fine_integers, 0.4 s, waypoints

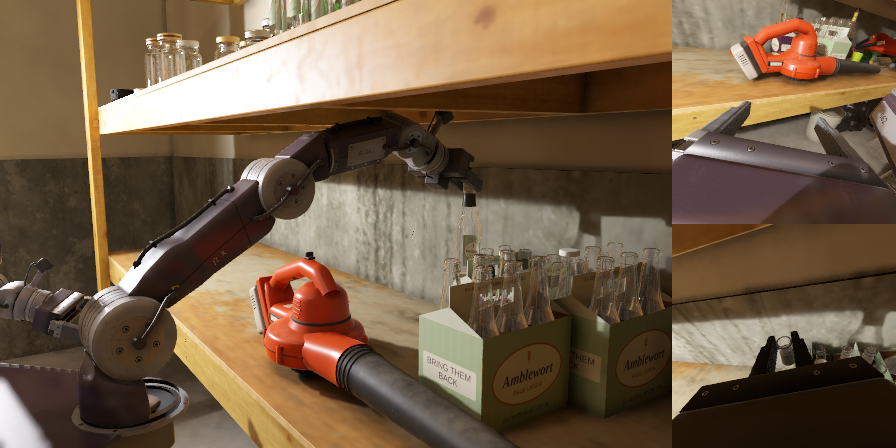R 623 -617 1122, 81 -44 -38, -48 -88 0, 25. L 368 43 856, 28 -91 -31, -96 -27 -8, 110. Camera -557 -625 1206, 96 24 -14, 24 -97 -1
62336,-61728,112240,23256,-5976,15638,2550,36771,4348,85551,16520,-13214,12772,11000

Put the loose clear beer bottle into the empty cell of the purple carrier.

61709,-61668,103943,23625,-5325,15801,13,36775,4349,85543,16505,-13213,12793,11000
